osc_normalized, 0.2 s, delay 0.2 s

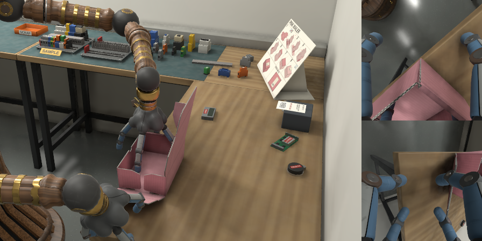R 779 -317 900, -1 61 -79, 68 58 44, 89, tips 0 -55 179, 53 -2 178, -1 54 179, -55 0 179. L 713 75 869, -1 1 -100, -4 100 1, 195, tips 0 110 179, 110 0 179, 0 -109 179, -110 1 179. Base. Camera 1182 -1114 1707, -25 84 -49, 95 30 2

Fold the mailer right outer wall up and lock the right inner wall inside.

[-0.003, 0.098, 0.118, -0.063, -0.006, -0.007, 0.08, 0.000, 0.000, 0.000, 0.000, 0.000, 0.000, 0.000, 0.000, 0.000, 0.000, 0.000, 0.000, 0.004, 0.005, -0.002, 0.000, 0.000, 0.000, -1.00, 0.000, 0.000, 0.000, 0.000, 0.000, 0.000, 0.000, 0.000, 0.000, 0.005, -0.006, 0.007, 0.000, 0.000, 0.002]
